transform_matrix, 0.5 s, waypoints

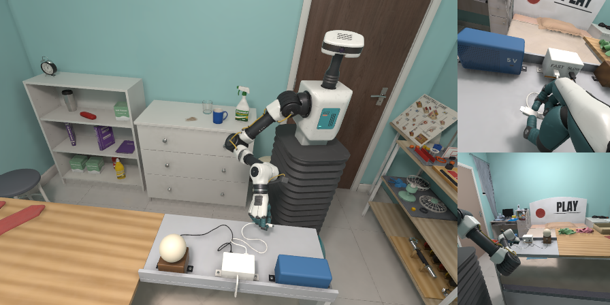R 409 -333 57, 21 32 -92, 85 -53 1, 3, tips 19 33 106, 19 57 109, 7 45 63, -10 43 56, -22 41 51. Base. Camera 1053 -620 842, -83 14 -54, 13 99 6
matrix: 0.483 0.851 0.207 0.409 0.789 -0.525 0.320 -0.333 0.381 0.009 -0.925 0.057; gripper: 0.003; thumb: 0.019 0.033 0.106; index: 0.019 0.057 0.109; middle: 0.007 0.045 0.063; ring: -0.010 0.043 0.056; little: -0.022 0.041 0.051
base: 0.000 0.000 0.000

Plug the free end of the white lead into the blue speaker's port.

matrix: 0.482 0.851 0.208 0.409 0.789 -0.525 0.319 -0.333 0.381 0.010 -0.925 0.057; gripper: 0.000; thumb: 0.018 0.035 0.104; index: 0.020 0.052 0.106; little: -0.021 0.041 0.051
base: 0.054 0.072 -0.082
